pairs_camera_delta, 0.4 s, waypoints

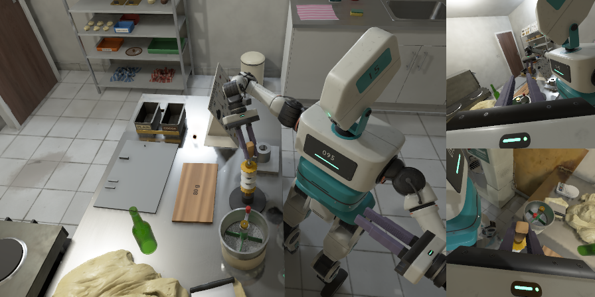R 108 24 1193, 28 96 5, -93 29 -25, 26. L 360 174 791, -63 -49 60, 78 -34 53, 32. Base. Camera 1210, -3 -69 -72

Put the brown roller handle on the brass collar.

R: position x=+1 y=+9 z=+7 rotation rx=-0.2 ry=+0.1 rz=+0.1 grip=-26 | L: position x=+0 y=+0 z=+0 rotation rx=+0.0 ry=-0.1 rz=-0.1 | base forward=+0 left=+0 turn_left=+0.0
